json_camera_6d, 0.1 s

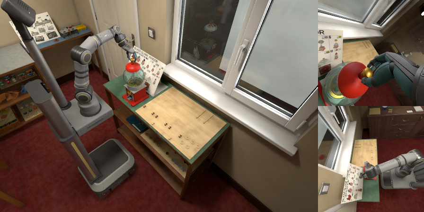R -196 -337 1312, -2 67 74, 87 37 -32, 31, tips 13 18 104, 20 61 105, 5 62 105. Base. Camera 1920, 0 -68 -74
{"arm": {"position": [-0.196, -0.337, 1.312], "rotation": [0.488, -0.643, 0.590, 0.873, 0.373, -0.315], "gripper": 0.031, "thumb": [0.013, 0.018, 0.104], "index": [0.020, 0.061, 0.105], "middle": [0.005, 0.062, 0.105]}, "base": [0.000, 0.000, 0.000]}

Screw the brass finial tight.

{"arm": {"position": [-0.197, -0.337, 1.312], "rotation": [-0.162, -0.726, 0.668, 0.987, -0.114, 0.116], "gripper": 0.033, "thumb": [0.013, 0.017, 0.104], "index": [0.020, 0.062, 0.106], "middle": [0.005, 0.062, 0.105]}, "base": [0.000, 0.000, 0.000]}
